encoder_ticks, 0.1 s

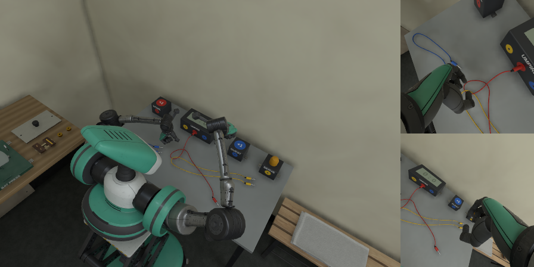R joints 18 128 37 111 119 -78 40, 434 -231 410, 0 -1 -100, 100 0 0, 12, tips 17 28 106, 18 66 108, 6 44 74, -10 40 66, -21 39 60. L joints 92 36 -72 113 73 -108 167, 496 71 116, 22 -50 -84, -2 -86 51, 12, tips 17 -28 106, 17 -66 108, 6 -43 74, -10 -40 66, -21 -39 59. Torso joints 163. Base. Camera -223 -470 1230, 58 31 -75, 54 -84 7
2250,3506,2467,3307,3402,1166,2498,12,17,28,106,18,66,108,6,44,74,-10,40,66,-21,39,60,3094,2455,1234,3329,2877,816,3952,12,17,-28,106,17,-66,108,6,-43,74,-10,-40,66,-21,-39,59,163,0,0,2048

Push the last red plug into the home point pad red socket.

2251,3508,2469,3307,3403,1165,2500,12,18,28,107,18,66,108,6,44,75,-10,40,66,-21,39,60,3093,2458,1235,3333,2877,816,3953,13,17,-27,106,17,-67,107,6,-44,73,-10,-40,66,-21,-39,59,163,6,-32,2040
